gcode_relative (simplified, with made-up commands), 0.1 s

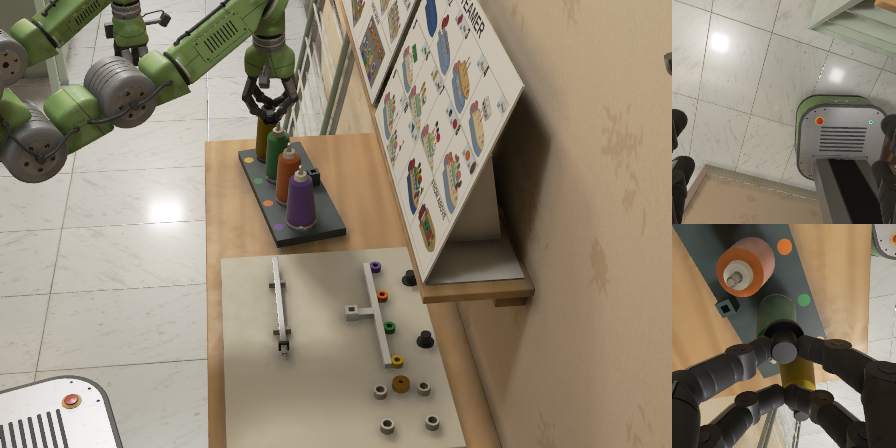R 623 -34 200, 5 14 -99, -91 42 1, 13, tips 18 -13 146, 18 15 146, -18 6 143, -18 -6 143. L 427 310 127, 0 0 -100, 0 -100 0, 126, tips 18 74 147, 18 -74 147, -18 -74 147, -18 74 147. Base. Camera 123 -1537 1144, 31 73 -61, 92 -38 1

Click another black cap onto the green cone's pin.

T1 G91 G1 X6.0 Y8.1 Z-0.1 A0.0 B0.0 C0.0 S0.1
T2 G91 G1 X0.0 Y0.4 Z-0.1
